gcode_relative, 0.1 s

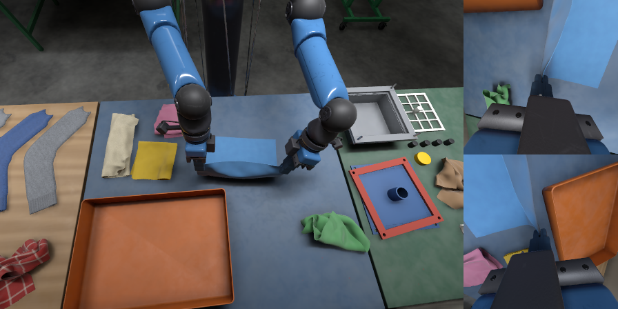R 532 -52 120, 31 0 -95, 95 0 31, 2. L 535 203 119, 24 -27 -93, -97 1 -26, 2. Base. Camera 738 10 704, -39 5 -92, 0 100 6

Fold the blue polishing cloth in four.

T1 G91 G1 X-8.6 Y0.3 Z-1.2 A0.0 B-1.2 C0.0 S0.4
T2 G91 G1 X-8.7 Y0.4 Z-1.1 A-0.1 B-1.5 C0.0 S0.5
